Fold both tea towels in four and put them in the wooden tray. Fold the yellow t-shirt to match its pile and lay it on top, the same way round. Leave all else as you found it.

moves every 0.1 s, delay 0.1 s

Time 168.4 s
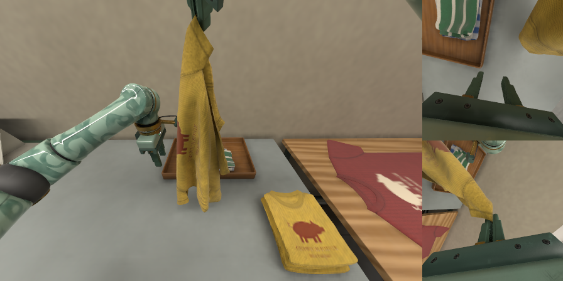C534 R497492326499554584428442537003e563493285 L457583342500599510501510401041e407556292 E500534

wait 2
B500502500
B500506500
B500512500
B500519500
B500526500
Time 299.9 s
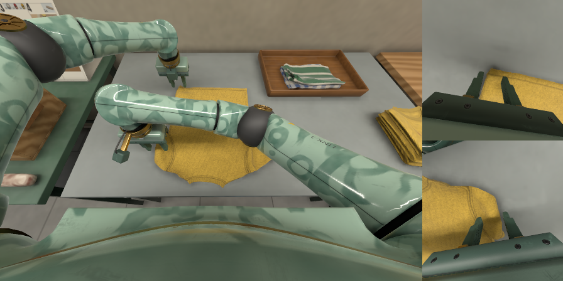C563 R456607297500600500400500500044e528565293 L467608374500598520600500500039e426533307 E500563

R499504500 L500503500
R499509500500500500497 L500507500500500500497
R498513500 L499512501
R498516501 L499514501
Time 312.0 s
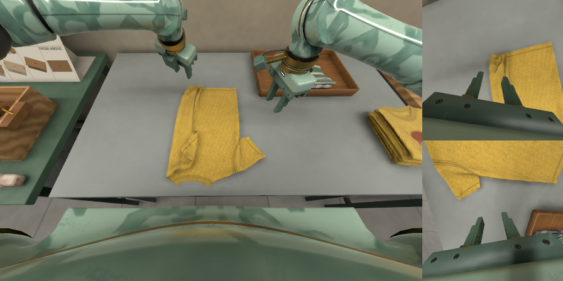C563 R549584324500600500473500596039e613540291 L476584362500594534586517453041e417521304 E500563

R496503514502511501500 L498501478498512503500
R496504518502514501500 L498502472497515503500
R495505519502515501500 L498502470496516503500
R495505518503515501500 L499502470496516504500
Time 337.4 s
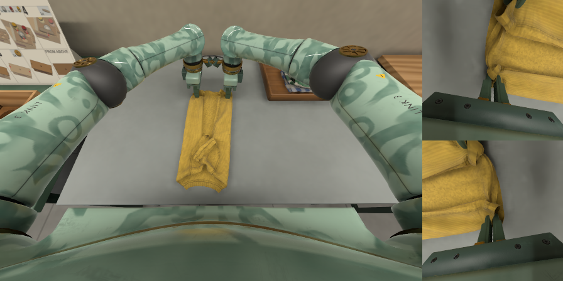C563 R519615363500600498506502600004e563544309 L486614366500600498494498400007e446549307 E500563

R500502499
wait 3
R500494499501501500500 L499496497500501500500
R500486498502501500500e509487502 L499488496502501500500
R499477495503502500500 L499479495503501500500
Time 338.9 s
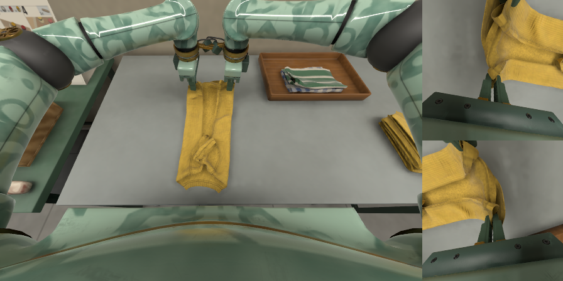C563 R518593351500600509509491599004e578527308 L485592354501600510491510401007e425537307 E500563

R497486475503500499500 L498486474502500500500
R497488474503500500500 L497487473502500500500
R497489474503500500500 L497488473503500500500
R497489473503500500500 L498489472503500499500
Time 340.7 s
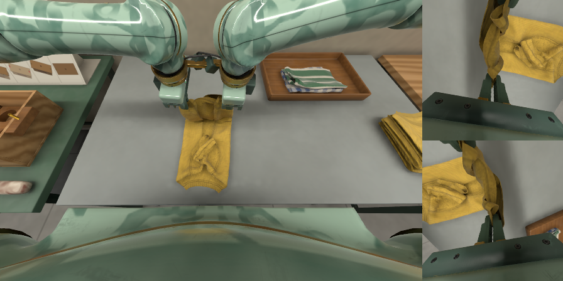C563 R515581320502598521509479597004e584511302 L482581323502598522491522403007e409525300 E500563

R500498497501500500500 B464503500
L500497495 B455504500
B453504500
B460504500
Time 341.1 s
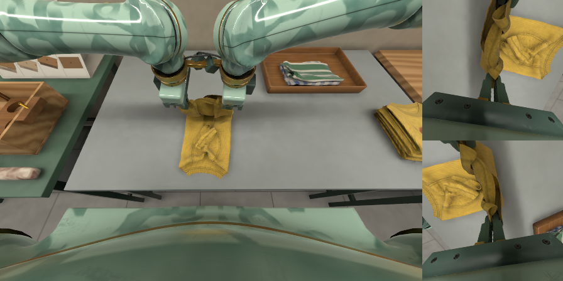C563 R515581320502598522509478597004e585511303 L482581323502598522491522403007e409525302 E500563

R500501501 B473503500
hold
hold
hold
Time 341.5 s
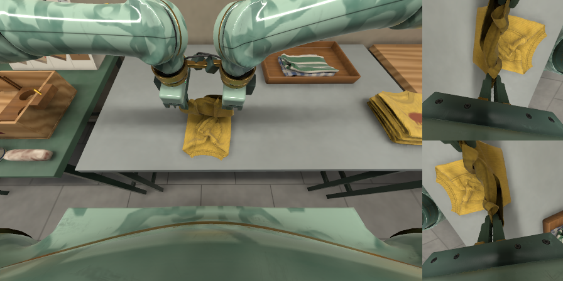C563 R515581320502597522509478597004e585511304 L482581323502598522491522403007e410525303 E500563

hold
hold
hold
hold
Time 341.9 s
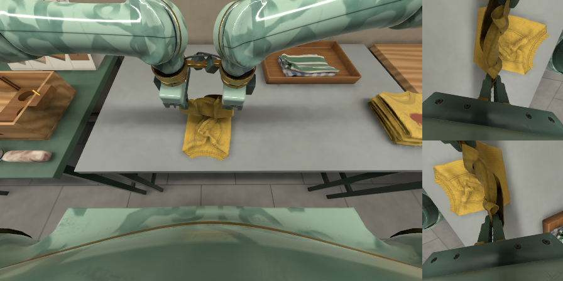C563 R515581320502598522509478597004e585511304 L482581323502598522491522403007e410525302 E500563

hold
hold
R499502495502500500500 L500502495502500500500
R499506491504500500500 L500506490503500500500
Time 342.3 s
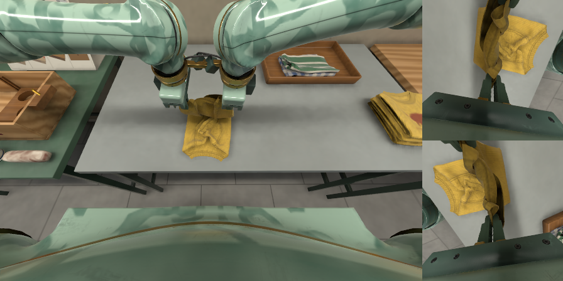C563 R515581320502597522509478597004e584511303 L482581323502598522491522403007e409525301 E500563

R499511486505500499500 L499511486505500499500
R498513484506500499500 L498514484506500499500
R498515483507500499500 L498515484507500499500
R498516484507500500500 L499516484507500500500
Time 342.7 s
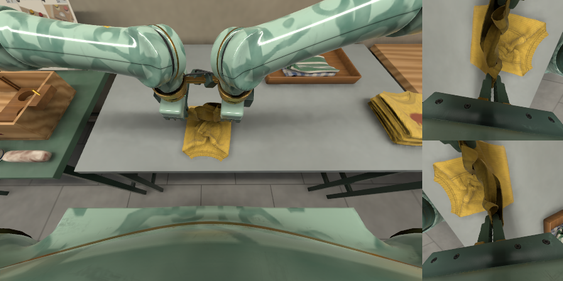C563 R515586315503596529508471595004e582511304 L482585318503596528492529405007e408527301 E500563

R499516485506500500500 L499516484506500500500
R499516485506500499500 L499517485506500499500
R499517486506500499500 L499517486505500499500
R499518486505500499500 L499518486504500500500
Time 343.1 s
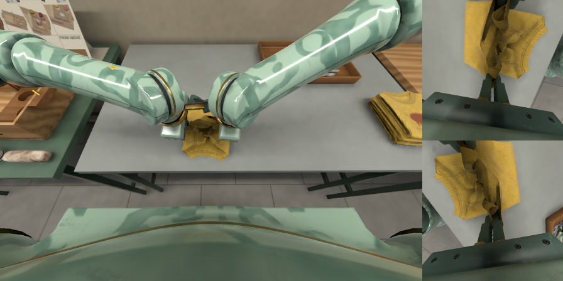C563 R514594307503592539508461592004e574514306 L481594310504592539492539408007e409533302 E500563

R499520487504500500500 L499519486504500500500
R499520488504499500500 L499519487504500500500
R499520490504500499500 L499520489504500500500
R499520491503500499500 L499520491503500500500
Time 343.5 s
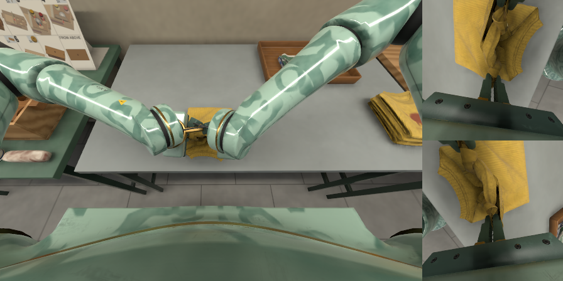C563 R514602302504590544508456589004e568518308 L481601305504590544492544411007e411538302 E500563

R499516493502500500500 L499516494502500499500
R499510496502500500500 L499510496502500500500
L500505498
hold
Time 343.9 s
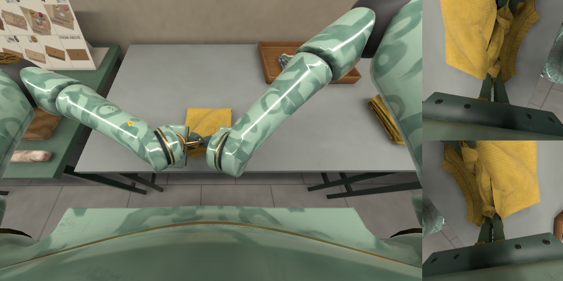C563 R513609300504588547508452588004e562523309 L481608303504588548493548413007e413544302 E500563

hold
R500500500 L500499499
hold
hold
R500499497499500500500 L499499497499500500500
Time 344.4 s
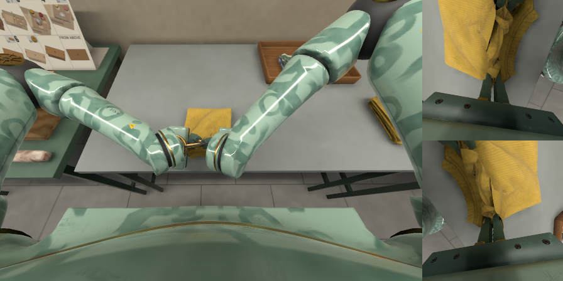C563 R513609300504588548508452588004e561523309 L481609302504588548492548413007e413545302 E500563

R500499494498500500500 L499499494497500500500
R500500493497500501500 L499500493497500500500
R499500493497500501500 L500500493497500500500
R500499495498500500500 L500500495
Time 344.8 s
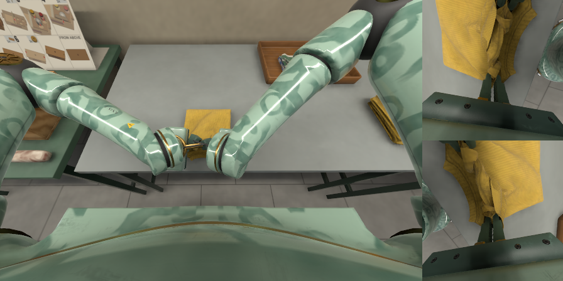C563 R513609297504590544508456589004e562523309 L481609300504589545492545411007e413544302 E500563

R500499498
hold
hold
R500499500499500500510 L500498500499500500506
R500498499498500500522 L500497500498500500519
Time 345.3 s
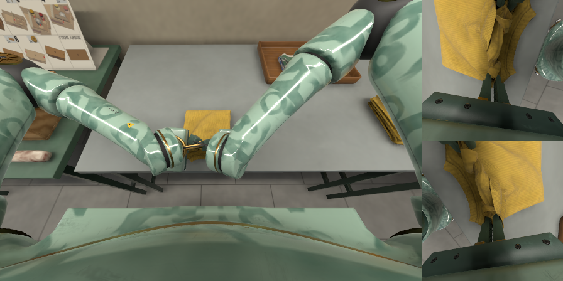C563 R513609297504590543508457590004e563523309 L481609299504590543492543410007e413544302 E500563

R500497499 L500497500498500500500
R500497500499500500500
L500498499499500500500
hold
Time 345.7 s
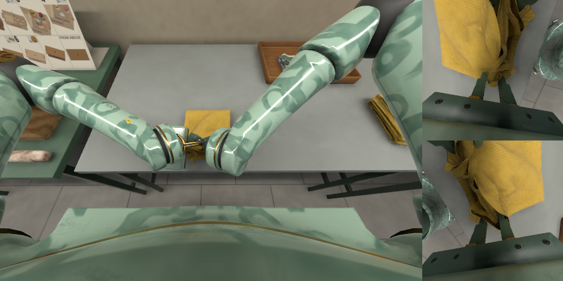C563 R513608297504591541508459591026e564522309 L481608300504591541492541409026e412543302 E500563

hold
L500500500
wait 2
R500499493496500501500 L500499493497500501500
R500497487492500501504 L499496487492500501504
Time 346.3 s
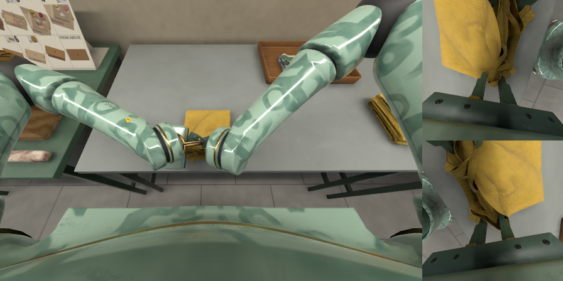C563 R513608296504591540508460591026e564522309 L480608299504592540492540409026e413543302 E500563

R500492488488500501500e517500499 L500491488488500501500
R499485492486500501504 L500486492486500502504
R500479496485500502500 L500479497485500502500
R500475501485500502500 L500475502486500501500
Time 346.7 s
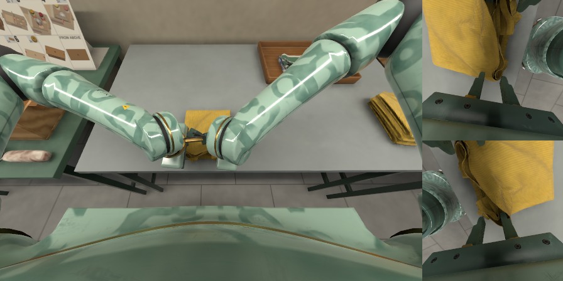C563 R513603292502597523508477597034e573520308 L480603295501597522491522403034e411536302 E500563

R501476509488500501500 L501476509489500501500
R501480517492500501500 L502480517492500501500e496490499
R503483526495500501500 L503483526495500500500
R504485532495500500504 L503485533495500500504
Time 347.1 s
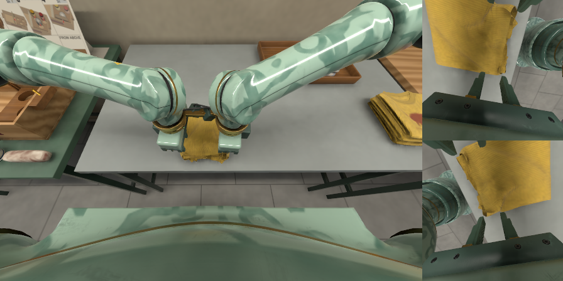C563 R513594297500600507508493599034e582517305 L481593300500600507491507401034e409530302 E500563

R504489534495500500500 L503489535495500501500
R504494534496500500500 L503494535496500501500
R504497534497501500500 L503497534497500500500
R503499532497501500500 L503500532498500500500
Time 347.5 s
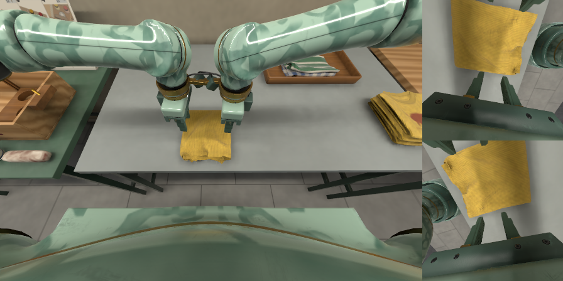C563 R515589313500600500509500600038e585518305 L482589316500600499491499400038e412529303 E500563

R502501531498500500500 L502502531499500500500
R503502531499500500500 L502502532499500500500
R503504531499500500500 L502504532499500500500
R503506532498500501500 L503506532499500500500
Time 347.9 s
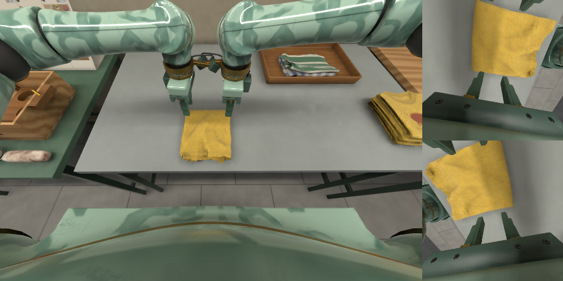C563 R516590327500600496509504599038e583522306 L483589330500600496491496401038e417531305 E500563

R503508532498500501500 L503509533498500501500
R502510531499500500500 L502511532
R502510524499500500500 L501510524500499500500
R501507515 L501507516500499500500
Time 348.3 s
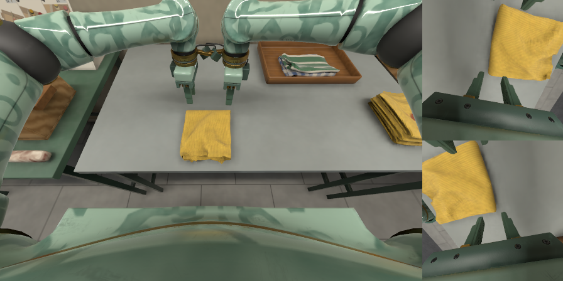C563 R517594340499600492509508599038e579526307 L484593342499600492491492401038e424534307 E500563

R500503507 L501504507
hold
hold
hold
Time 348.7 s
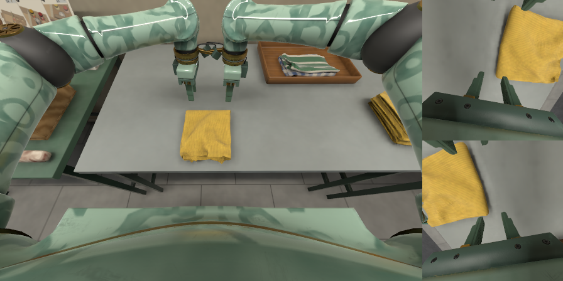C563 R517596344499600492509508599038e576529308 L484595347499600492492492401038e427536307 E500563

R500503498500499500500 L499503497500499500500
R499508495499498500500 L499507494499498500500
R497512492498497500500 L498512491499497500500
R496515491498496500500 L497515489499497500500
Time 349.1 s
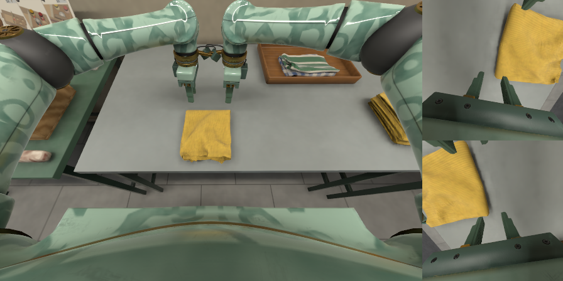C563 R517597343499600491507509599038e576530308 L484597346499600491493491401038e426537307 E500563

R497516491499496500500 L497516488498497500500
R497516491499496500500 L497515489498496500500
R498512493499497500500 L498512491
R499508495 L498508494499498500500
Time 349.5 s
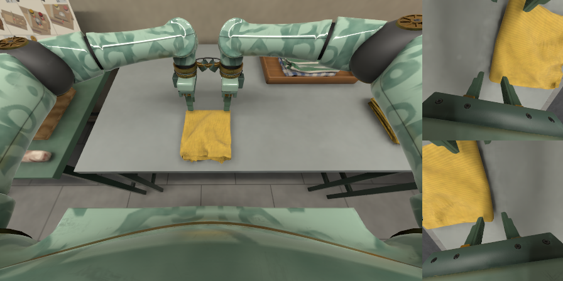C563 R515605339500599489501511599038e575535308 L483605341500599489499489401038e423542306 E500563

R499503497 L499503497
hold
hold
hold
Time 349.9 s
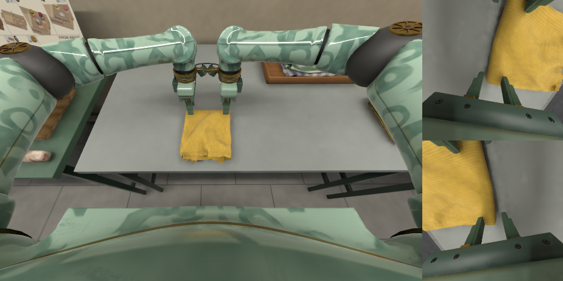C563 R515607338500599488500512599038e575536308 L482606340500599488500488401038e423542306 E500563

R499502497499500500503 L499502498500500500503
R498504494499500500505 L499505497500500500505
R498508494 L499508496
R498510495 L500510496
R499512496 L500512498
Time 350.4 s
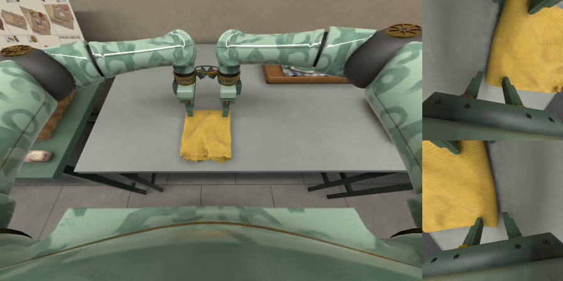C563 R514609336500599487500513599043e575538308 L482609339500599488500488401043e422544305 E500563

R500513498 L500512499
R500511499 L500510499
R500508500 L500507499
R500504500 L500504499
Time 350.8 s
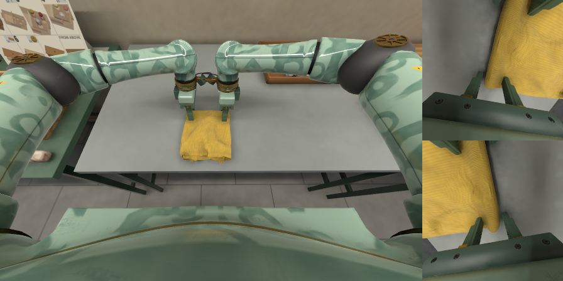C563 R514614336500599487500513599043e575540308 L482613338500599488500488401043e423546305 E500563

hold
hold
hold
hold
R500503499501499500495 L500503499500500500495
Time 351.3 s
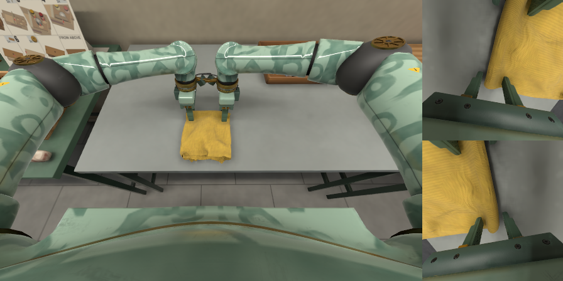C563 R514614336500599487500513599043e574541308 L482614339500599488500488401043e423547305 E500563

R500503498501499500490 L500503498500500500490
R501503498 L500503498
R501503499501501500495 L500503499501500500496
L500503498
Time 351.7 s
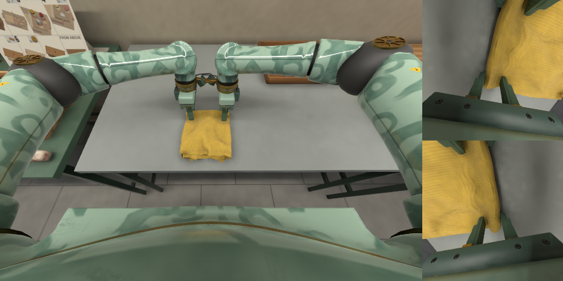C563 R514614335500599487500513599029e575540308 L482614338500599487500487401030e423547305 E500563

R501503499500500500495 L500503498501500500494
R501503498
R501503498501500499495 L500503498500500500495
hold
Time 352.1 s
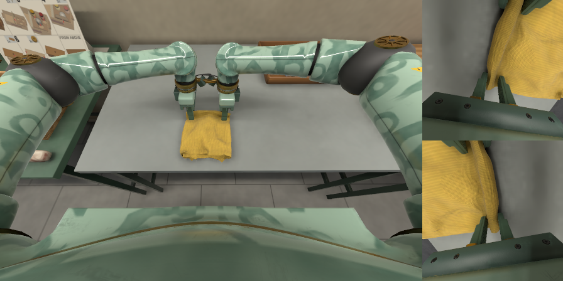C563 R514614335499599488500512599020e576540308 L482613337500599488500488401020e422547305 E500563

R500503499500500500494 L499503498500500500494
R500503498 L499503497
R501503498500500500495 L500504497500500501495
R501503498
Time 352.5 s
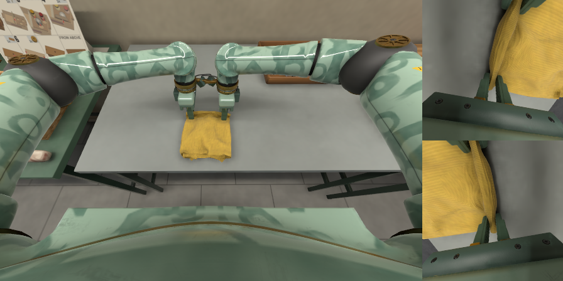C563 R513614334500599488500512599015e576540308 L482613337501599488500488401015e421547305 E500563

R501504498500500500496 L500504498500500500495
R501503498 L500503497
R501503498500500500495 L500504497500500500495
R501503498500500500495 L499504497499500500495
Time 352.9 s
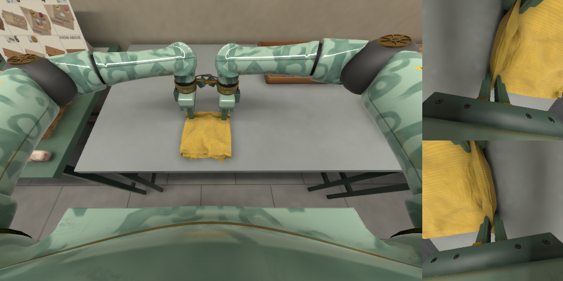C563 R514614333500599488500512599009e576540308 L482613336500599489500489401009e421546305 E500563

R501503497
L499504497
hold
L499504498500500501500
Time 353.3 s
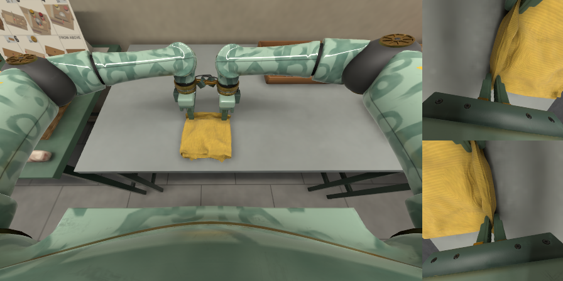C563 R514613333499599488500512599007e577540308 L482613335501599488500488401008e421546305 E500563

hold
hold
R500497499 L499497498
R500489498 L499489498
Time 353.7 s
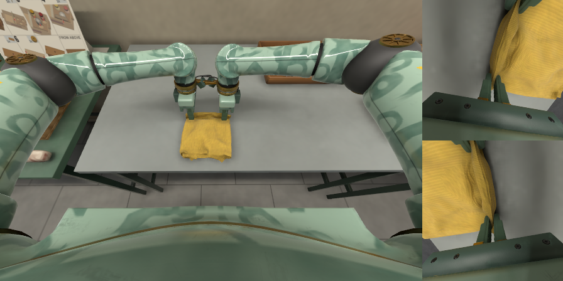C563 R514613333499599488500512599007e577539308 L482613335500599489500489401008e421546305 E500563

R500480498501500499500 L500480497501500500500
R500473497 L500474496
R500470496501500500500 L500471496501500500500
R501471496502500500500 L500471496501500500500
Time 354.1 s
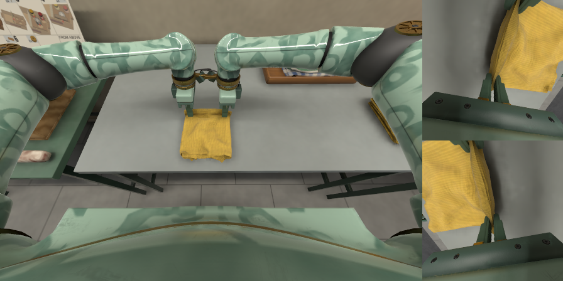C563 R514604332500599490500510599007e578532308 L482603334500600490500490400007e419539305 E500563

R501472495502500500500 L500472494502500500500
R500472492503500500500 L500473491502500500500
R500472490503499500500 L500473490503500500500
R500472489503500500500 L500472489503500500500
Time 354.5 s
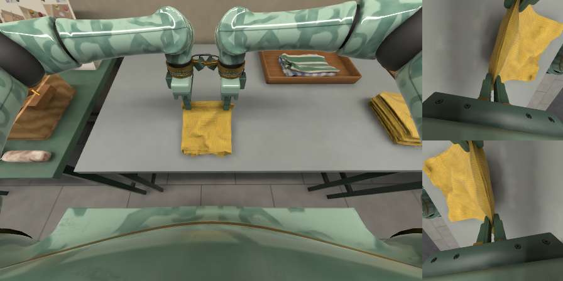C563 R514592329500600494500506600007e581523307 L482591331500600494501494400007e416531304 E500563

R500473490503500500500 L500472490502500500500
R500473491502500500500 L501473491502500501500
R501473494503500500500 L502473494503500501500
R502473497504500500500 L502473497504500500500
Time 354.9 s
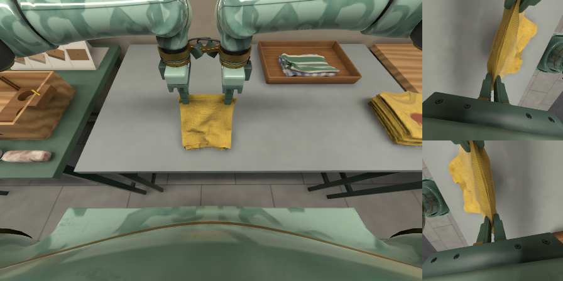C563 R514580325500600498500502600007e584515304 L482579327500600498501498400007e415522303 E500563

R502472502505500500500 L502473502506500500500
R502472507507500500500 L502473507507500500500
R503472511508500500500 L503472511507501500500
R504472513507500500500 L504472514508501500500
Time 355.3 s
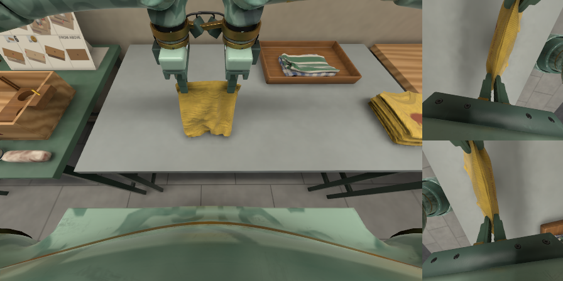C563 R515569326500600506500494600007e585509303 L483569328500600506501506400007e415516302 E500563

R504473515507500500500 L504474516508500500500
R504475517508500500500 L503475517508500500500
R504477518508500500500 L503477518508500500500
R503479518508500499500 L503479519509500500500
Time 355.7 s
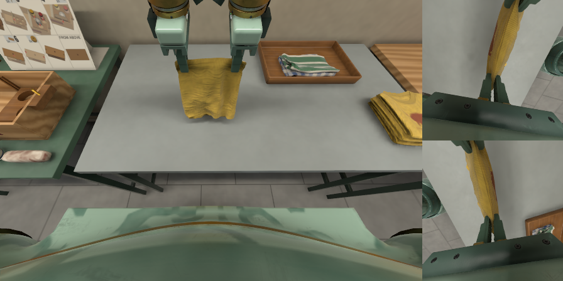C563 R517557333500598517500483598007e586503300 L485557335500599517500517401007e417509301 E500563

R503480520509500499500 L503480521509500500500
R502481523509500500500 L502481523509500500500
R502482525509500500500 L502483525509500500500
R502483525509500500500 L502484526509500500500
